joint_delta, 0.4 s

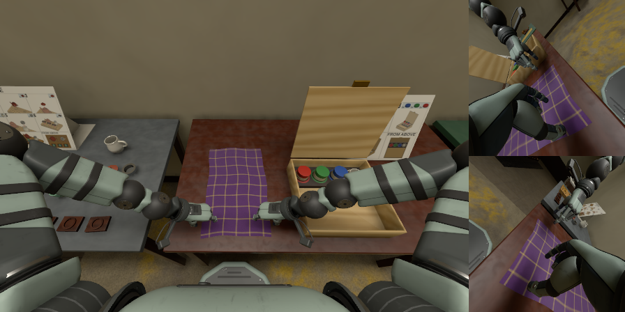R joints 115 44 28 138 8 13 -100, 309 -107 883, 0 0 -100, 23 97 0, 35, tips 13 8 104, 13 74 105, 5 37 62, -8 34 55. L joints 118 37 21 138 -1 13 -100, 304 101 882, 0 -1 -100, -21 98 -1, 34, tips 13 -9 105, 12 -74 105, 5 -36 62, -8 -33 55. Torso joints 767. Base. Head 0 53. Camera 128 0 1492, 60 0 -80, 0 -100 0

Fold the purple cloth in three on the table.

R379472500456435554430489t500506500i500489500m500500500r500500500 L374476510456448556438490t500495500i500511500m500500500r500500500 B500500500 E501500
